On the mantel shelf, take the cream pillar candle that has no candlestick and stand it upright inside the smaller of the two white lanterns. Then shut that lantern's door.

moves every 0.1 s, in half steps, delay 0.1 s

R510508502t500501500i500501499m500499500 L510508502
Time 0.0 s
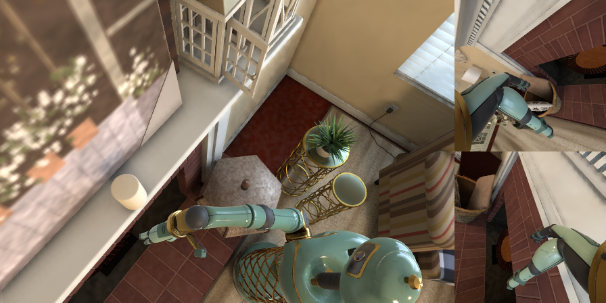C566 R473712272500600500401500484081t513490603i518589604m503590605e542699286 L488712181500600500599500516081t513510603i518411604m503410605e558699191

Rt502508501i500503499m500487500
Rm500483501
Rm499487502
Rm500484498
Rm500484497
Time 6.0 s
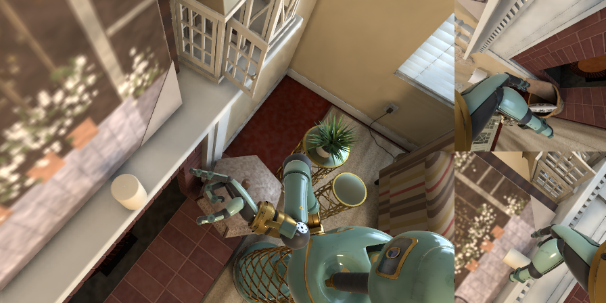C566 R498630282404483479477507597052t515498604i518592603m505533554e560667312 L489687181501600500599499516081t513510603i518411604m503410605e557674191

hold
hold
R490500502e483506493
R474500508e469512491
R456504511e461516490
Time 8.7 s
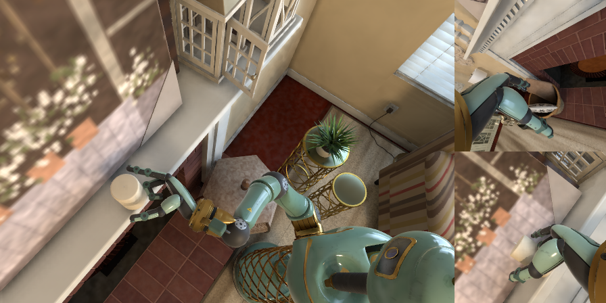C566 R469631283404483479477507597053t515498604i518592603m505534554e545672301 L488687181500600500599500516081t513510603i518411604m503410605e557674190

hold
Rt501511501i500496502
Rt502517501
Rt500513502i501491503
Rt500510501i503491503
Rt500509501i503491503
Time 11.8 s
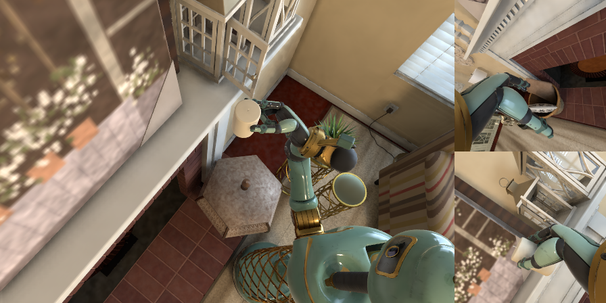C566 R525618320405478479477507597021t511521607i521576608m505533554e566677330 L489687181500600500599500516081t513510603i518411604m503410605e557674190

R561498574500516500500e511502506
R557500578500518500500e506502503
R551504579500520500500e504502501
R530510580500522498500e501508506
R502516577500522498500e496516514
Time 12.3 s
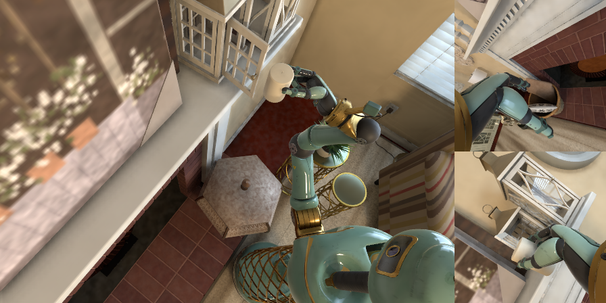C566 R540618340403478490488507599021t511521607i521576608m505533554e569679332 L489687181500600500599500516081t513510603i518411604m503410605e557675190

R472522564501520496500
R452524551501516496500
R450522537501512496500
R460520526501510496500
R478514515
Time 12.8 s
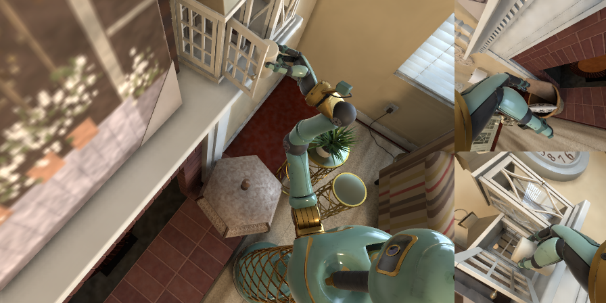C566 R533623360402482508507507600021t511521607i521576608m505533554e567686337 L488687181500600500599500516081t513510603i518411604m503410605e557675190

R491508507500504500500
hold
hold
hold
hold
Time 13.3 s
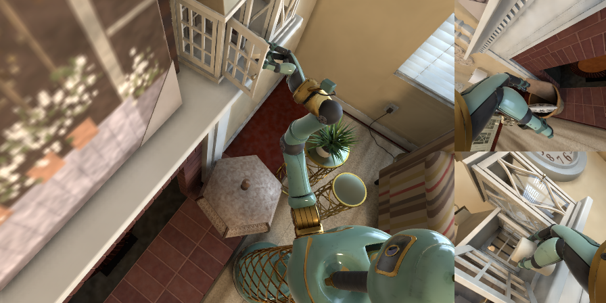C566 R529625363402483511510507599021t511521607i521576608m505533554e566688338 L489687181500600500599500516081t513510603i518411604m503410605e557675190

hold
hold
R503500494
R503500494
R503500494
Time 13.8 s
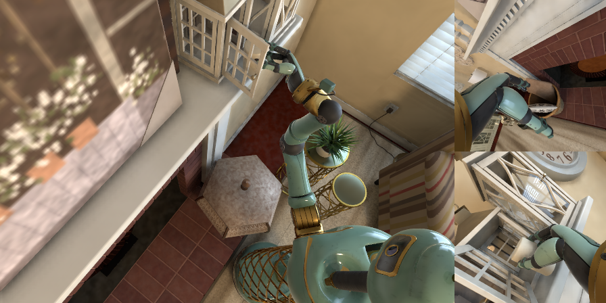C566 R529625363402483511510507599021t511522607i521576608m505533554e566688338 L488687181500600500599500516081t513510603i518411604m503410605e557675190

hold
hold
hold
R487500504
R472500512
R461500516
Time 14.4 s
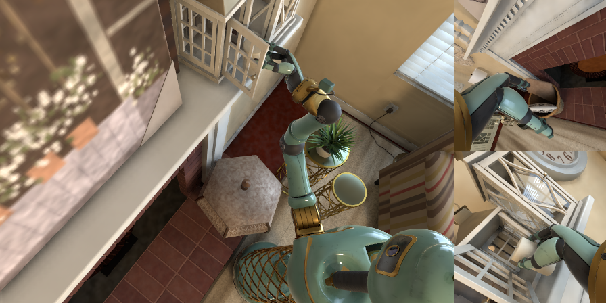C566 R527625363402483511510507599021t511522607i521577608m505533554e565688337 L489687181500600500599500516081t513510603i518411604m503410605e557675190

R455500519
R459500518
R468502513
R474500510
R476500509
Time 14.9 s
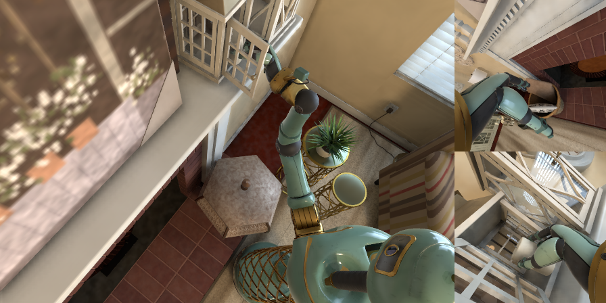C566 R515625369402483511510507599021t511522607i521577608m505533554e562687336 L488687181500600500599500516081t513510603i518411604m503410605e557675190

R480502509
R482502509
R483502505
R485504504
R490506502
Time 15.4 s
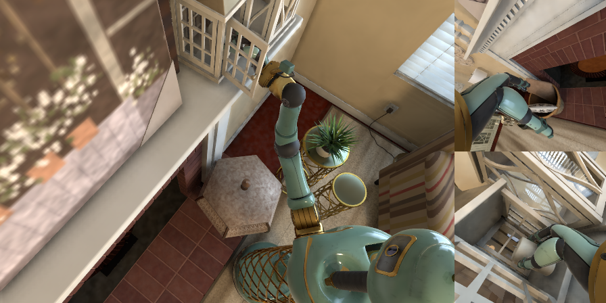C566 R508624372402483511510507599021t511522607i521577608m505533554e560686334 L489687181500600500599500516081t513510603i518411604m503410605e557675190

R496508499
R500512498
R505512497
hold
hold
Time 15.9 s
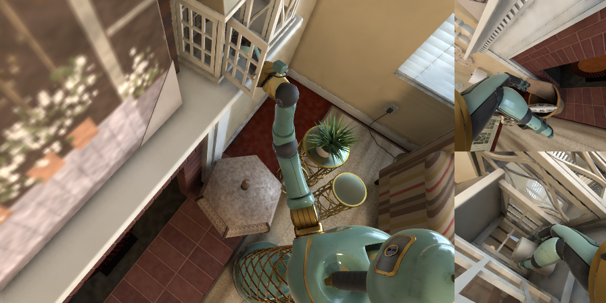C566 R506626373402482511510507599021t512522607i521577608m505533554e560687335 L488687181500600500599500516081t513510603i518411604m503410605e557675190

hold
hold
R503504496t500493499i500501500
Rt501498499i498504499
Rt501498499i496504499
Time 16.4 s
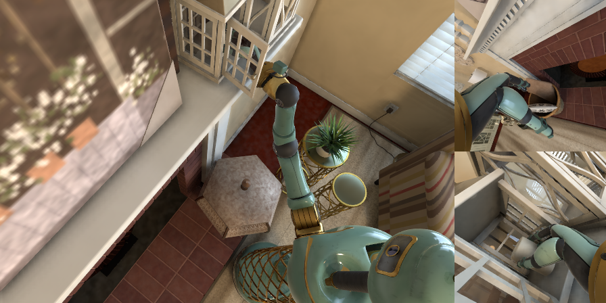C566 R506626373402483511510507599022t512521607i521577608m505533554e560687335 L489687181500600500599500516081t513510603i518411604m503410605e557675190

Rt501497498i496504499
Rt499493499i497504499
Ri500504499
Rt498495500i503503499
Ri504500500
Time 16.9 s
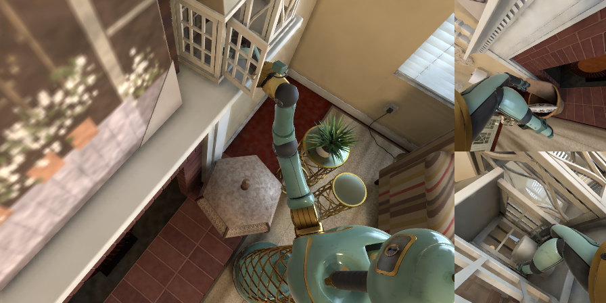C566 R506627374402483511510507599030t513515605i517582606m505533554e560687335 L488687181500600500599500516081t513510603i518411604m503410605e557675190

Rt499501500i502502499
R505504497t500502500i501504499 L510508500
Ri499504499
Ri499504499
R507502495t500502500i499504499
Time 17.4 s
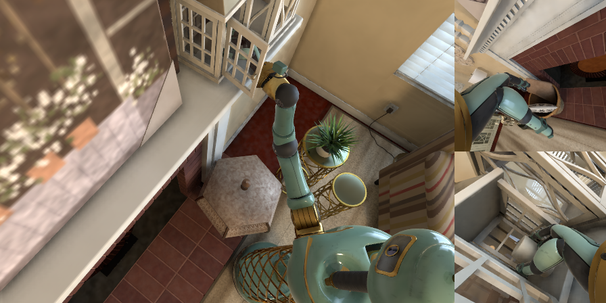C566 R506627373402483511510507599032t511514605i520584606m505533554e560688335 L489687181500600500599500516081t513510603i518411604m503410605e557675190

R515502492t500503500i499504499
R526502488i499504499
R533502483
R538502479t501501499
R544502476i500502499e500500500
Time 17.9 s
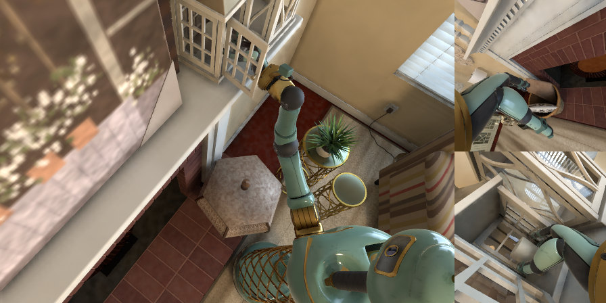C566 R510627371402483511510507599032t511517605i518589604m505533554e561689337 L488687181500600500599500516081t513510603i518411604m503410605e557675190

R551502471500500502500
R560504463501498508500i500503499
R573506459502494514500
R584506452501492520500t500501500
R587506445501492522500
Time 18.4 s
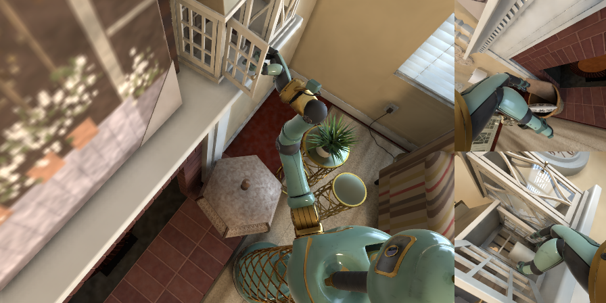C566 R525627363403476510508507599032t512517604i518590604m505533554e564693340 L488687181501600500599499516081t513510603i518411604m503410605e557675190

R569506432501494520500
R539506417501494518500
R500504407502496512500i500499500
R466502402501498508500
R452500406501498506500i500499500
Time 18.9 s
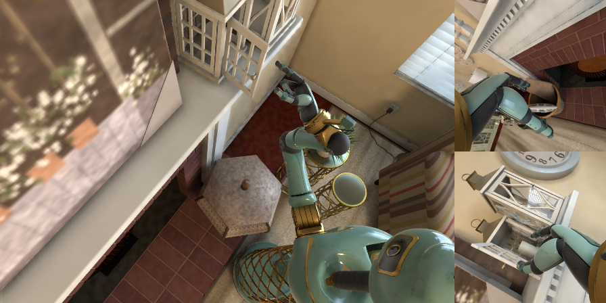C566 R538628344409459505503507600031t512518604i518591604m505533554e566694341 L489687181500600500599500516081t513510603i518411604m503410605e556675190

R448502415i500496501
R448502443i500495501e465480474
R453502477i500495501
R472502514i500495501
R494502542
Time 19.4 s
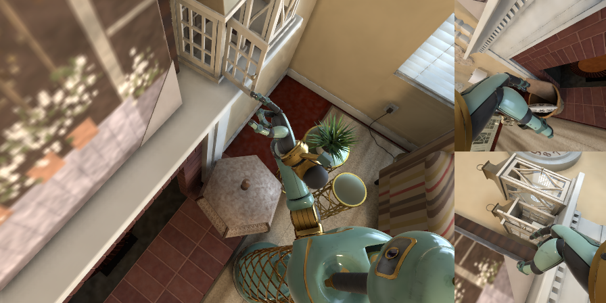C566 R523628326410457505502506600028t512518604i518585605m505533554e558689335 L488687181500600500599500516081t513510603i518411604m503410605e557675190

R517502547500500498500
R536500544501502496500t500499500
R538498540501504494500
R530500541499504492500
R521500546499504492500
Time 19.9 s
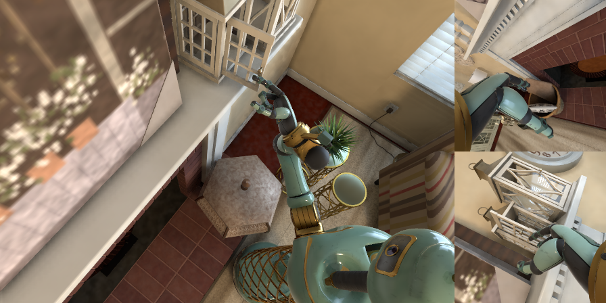C566 R527628339409460506504506600027t512518604i518582605m505533554e562693339 L489687181500600500599500516081t513510603i518411604m503410605e557675190

R514500553499506492500
R506502555499506492500
R498502554499506492500
R490500553499506492500
R485500548499504492500
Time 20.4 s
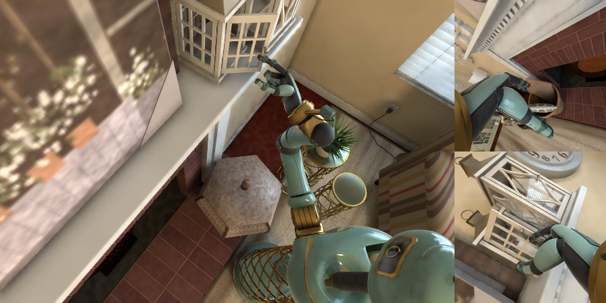C566 R529628354406468510508506599028t512517604i518582605m505533554e565695341 L489687181500600500599500516081t513510603i518411604m503410605e557675190

R482500538499504494500
R482500528499504494500
R483500520499504496500
R486502514500504498500
R490502511500502498500
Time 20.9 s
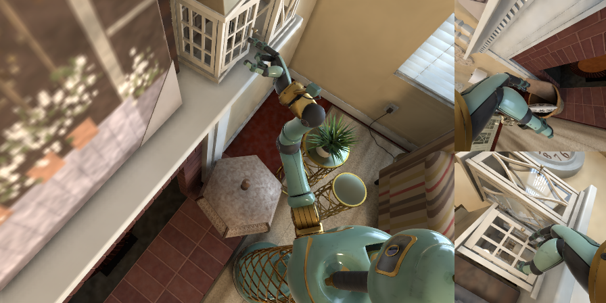C566 R523627365404474514512507599028t512517604i518582605m505533554e564694340 L489687181500600500599500516081t513510603i518411604m503410605e557675190

R495500507
R500500502
R502502498
hold
hold
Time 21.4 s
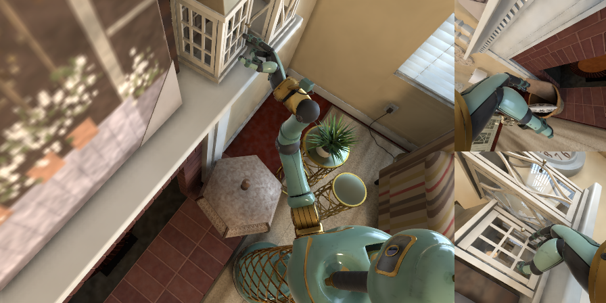C566 R520627367404475514513507599028t512517604i518582605m505533554e564693340 L489687181500600500599500516081t513510603i518411604m503410605e557675190

hold
hold
R518502487
R536502477
R552500467
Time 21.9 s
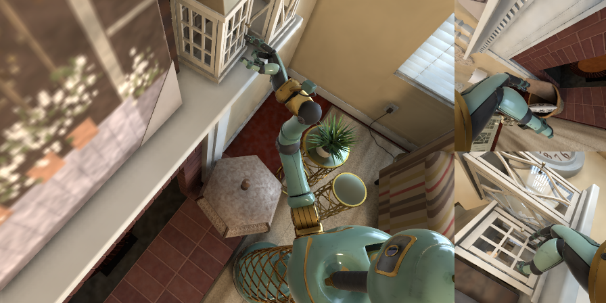C566 R522627366404475514513507599028t512517604i518582605m505533554e564693340 L488687181500600500599500516081t513510603i518411604m503410605e557675190

R561500461
R556502462500500498500
R547502469e499484492
R532502479
R516502486
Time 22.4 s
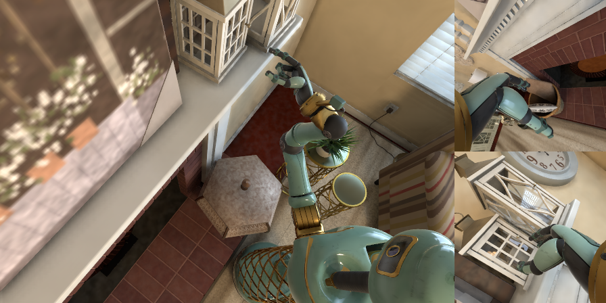C566 R536627357404476514513507599028t512517604i518582605m505533554e566691340 L489687181500600500599500516081t513510603i518411604m503410605e557675190

R509502493
hold
hold
hold
hold
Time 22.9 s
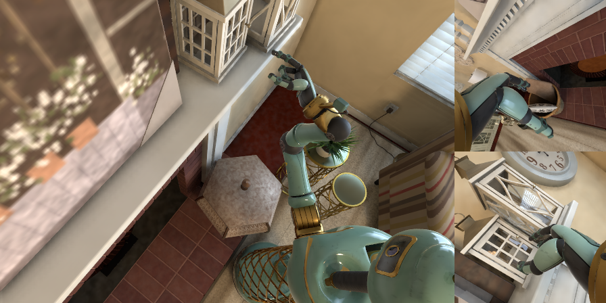C566 R537627356404476514513507599028t512517604i518582605m505533554e566691339 L489687181500600500599500516081t513510603i518411604m503410605e557675190

hold
R505500497
hold
hold
hold
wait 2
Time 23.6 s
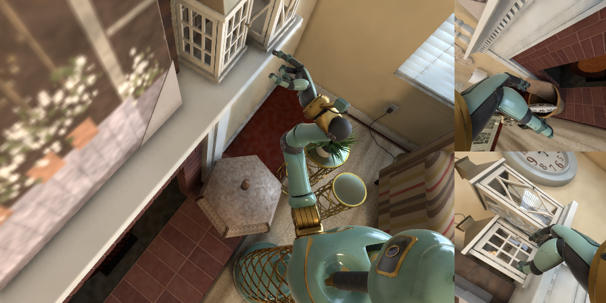C566 R537627356404476514513507599028t512517604i518582605m505533554e566690339 L489687181500600500599500516081t513510603i518411604m503410605e557675190

hold
hold
hold
hold
hold
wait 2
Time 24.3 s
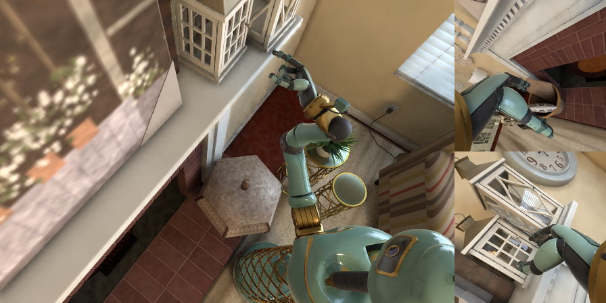C566 R537627356404476514513507599028t512517604i518582605m505533554e566690339 L489687181500600500599500516081t513510603i518411604m503410605e557675190

hold
hold
hold
hold
hold
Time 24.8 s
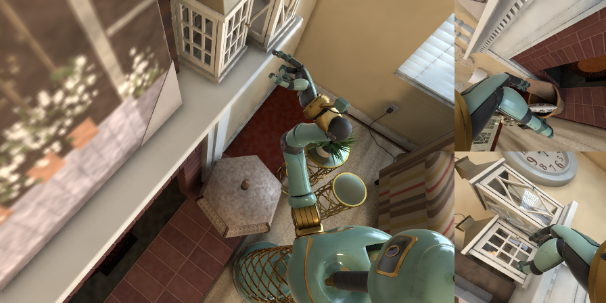C566 R537627356404476514513507599028t512517604i518582605m505533554e566690339 L489687181500600500599500516081t513510603i518411604m503410605e557675190

done
